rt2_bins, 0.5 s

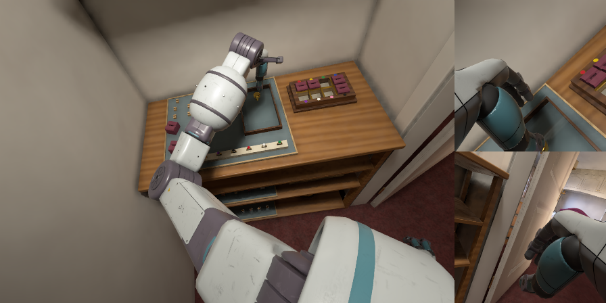R 428 -70 624, 56 13 -82, 83 -17 53, 30, tips 21 33 154, 30 83 155, 6 83 154. L 707 613 952, 3 2 -100, -94 -35 -3, 64, tips 21 -16 153, 30 -100 154, 6 -100 154. Base. Camera 61 249 1604, 38 40 -83, 51 -84 -18

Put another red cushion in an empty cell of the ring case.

0 128 128 128 128 128 128 191 128 128 128 128 128 128 128 128 128 65 191 105 128 126 94 118 128 128 128 128 128 128 128 128 128 128 128 128
